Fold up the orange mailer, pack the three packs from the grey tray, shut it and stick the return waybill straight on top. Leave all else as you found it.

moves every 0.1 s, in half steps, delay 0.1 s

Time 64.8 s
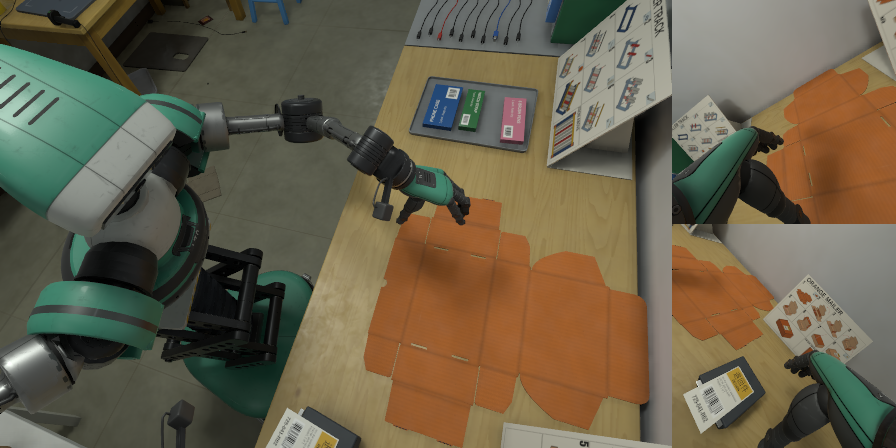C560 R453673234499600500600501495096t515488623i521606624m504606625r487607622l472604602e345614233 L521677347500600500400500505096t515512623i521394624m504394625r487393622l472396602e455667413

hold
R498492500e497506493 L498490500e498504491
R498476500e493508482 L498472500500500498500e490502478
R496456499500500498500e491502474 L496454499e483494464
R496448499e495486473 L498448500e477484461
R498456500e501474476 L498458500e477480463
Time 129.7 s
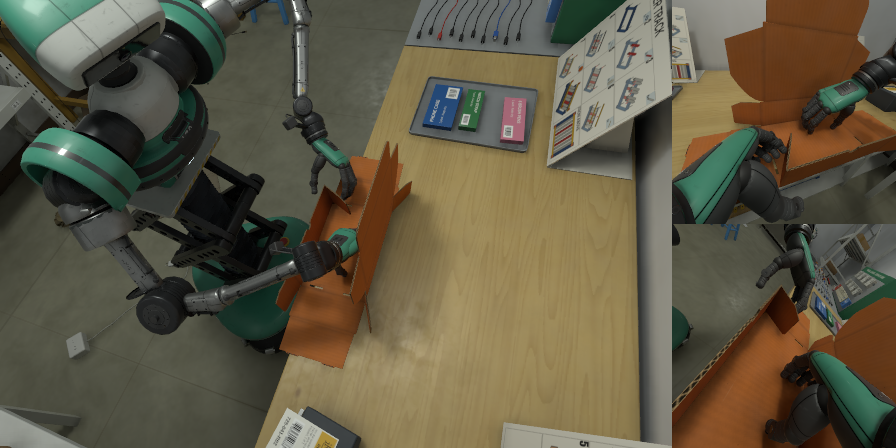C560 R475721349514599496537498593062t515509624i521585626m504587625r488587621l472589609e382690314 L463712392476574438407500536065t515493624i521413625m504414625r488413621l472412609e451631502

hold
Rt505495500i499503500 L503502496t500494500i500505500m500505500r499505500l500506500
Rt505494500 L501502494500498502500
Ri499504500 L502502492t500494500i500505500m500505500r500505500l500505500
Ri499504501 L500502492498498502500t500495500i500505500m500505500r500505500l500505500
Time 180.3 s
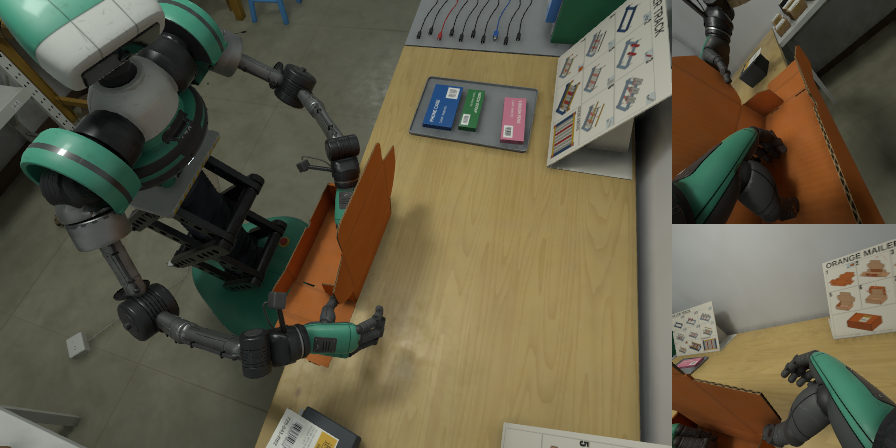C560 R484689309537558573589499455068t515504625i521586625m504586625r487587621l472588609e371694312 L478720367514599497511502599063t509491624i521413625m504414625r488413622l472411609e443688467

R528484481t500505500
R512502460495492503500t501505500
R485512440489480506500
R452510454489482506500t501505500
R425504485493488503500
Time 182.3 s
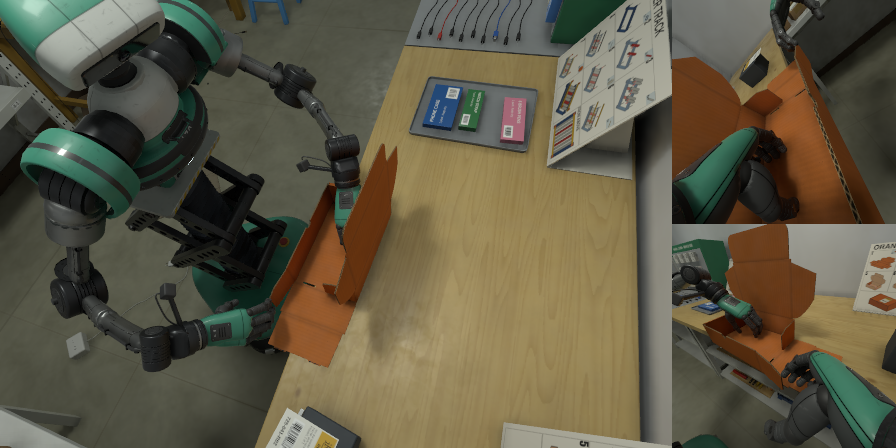C560 R421710321504578563600499495063t515508624i521586625m504586625r487587621l472588609e323696325 L478720367514599497511502599063t509491624i521413625m504414625r488413622l472411609e443688467

R575516482496498501500i500500501e562508465
R586502478500510500500
R584498496502514500500
R574498518504516501500
R563496535506516499500
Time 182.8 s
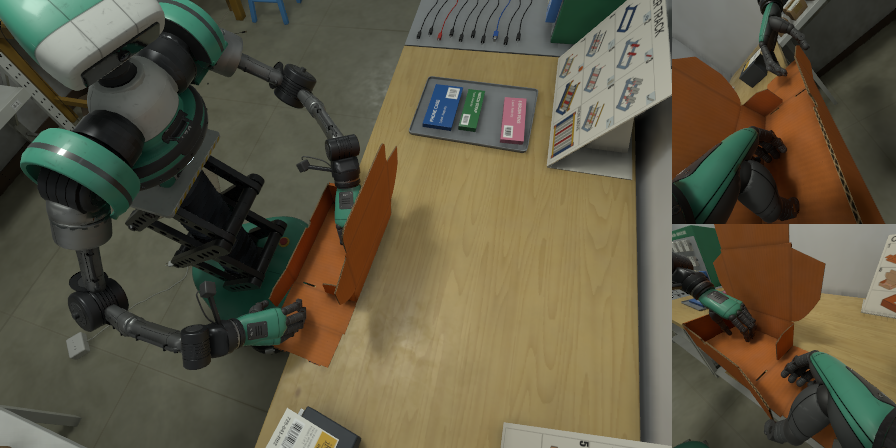C560 R440713321504579561600500492064t515508624i521586626m504587625r487587621l472588609e338698318 L478720367514599497511502599063t509491624i521413625m504414625r488413622l472411609e443688467

R547498550506514499500
R536498556506514499500
R522498555504514499500
R510500551504514499500
R500502541504512499500t500501500
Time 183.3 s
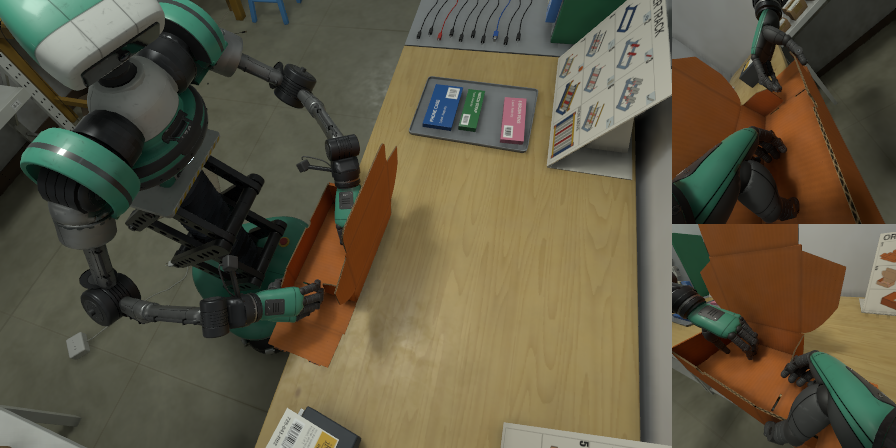C560 R447712334513576564598500480064t515507624i521586626m504586625r487587621l472588609e339702324 L478720367514599497511502599063t509491624i521413625m504414625r488413622l472411609e443688467

R498502530504510499500
R499502514
R503502505
R504502499
hold
hold
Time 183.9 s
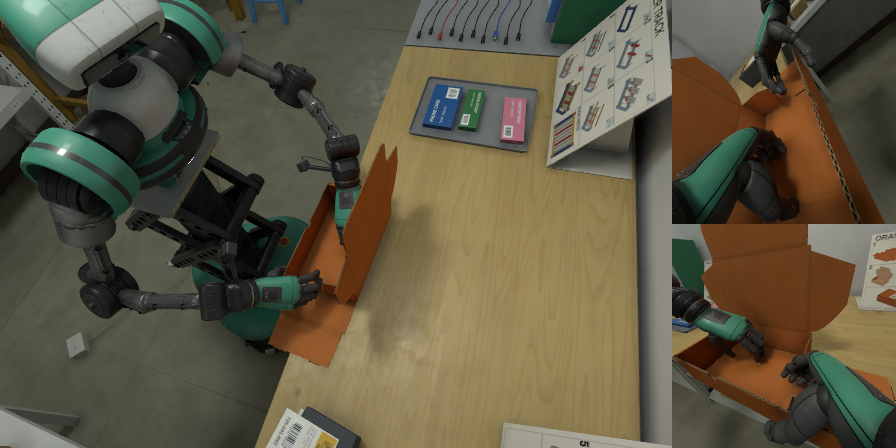C560 R447712339516575565597500476064t515507624i521586626m504586625r487587621l472588609e337703328 L478720367514599497511502599063t509491624i521413625m504414625r488413622l472411609e443688467

R504502501t500505500i500497500m500495500r500495500l500495500
R506502503502502500500
R507502503t500505500i500497500m500495500r500495500l500496500
R507502503502504500500t500504500i500496500m500495500r500495500l500495500
R507502503t500504500m500495500r500495500l500495500
R505504505502502500500t500504500i500496500m500495500r500495500l500496500
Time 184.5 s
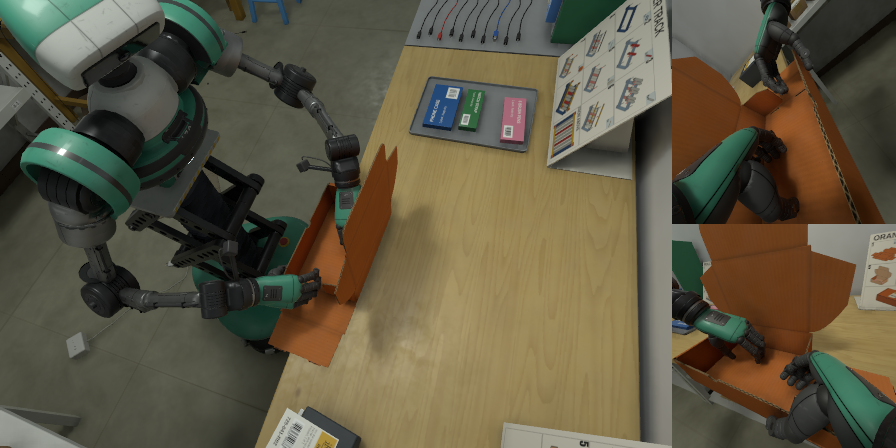C560 R447712340518574565597500474050t515514624i521581626m504578625r487579621l472579609e337703329 L478720367514599497511502599063t509491624i521413625m504414625r488413622l472411609e443688467

R505504505504502501500t500504500i500495500m500495500r500495500l500495500
R505504505t500504500i500495500m500495500r500495500l500495500
R507502505502502498500t500499500i500494500m500495500r500495500l500495500
R507502505502502498500i500494500m500495500r500495500l500495500
R507502505502504500500i500493500m500495500r500495500l500495500
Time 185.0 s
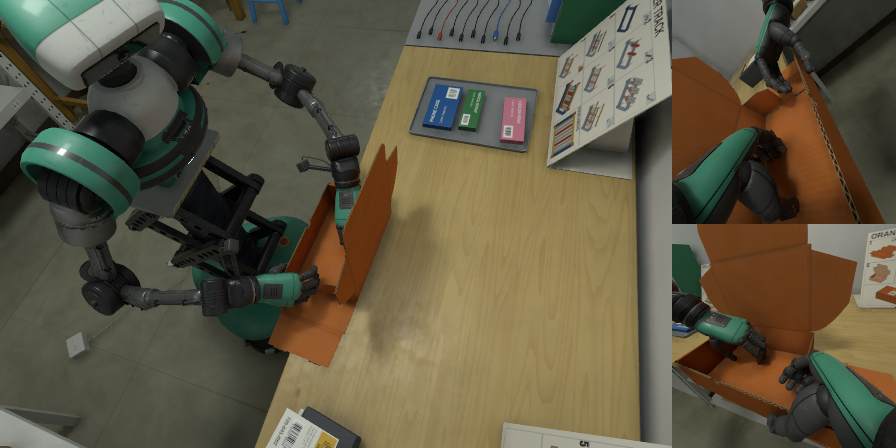C560 R448712341519572566596499473041t515516624i521574626m504571625r487572621l472573609e336704330 L478720367514599497511502599063t509491624i521413625m504414625r488413622l472411609e443688467

R507502503502504500500i500493500m500495500r500495500l500495500
R507502503i500493500m500495500r500495500l500495500
R506504503502502500500i500493500m500495500r500495500l500495500
R506504503i500493500m500494500r500495500l500494500
Ri500493500m500494500r500495500l500494500
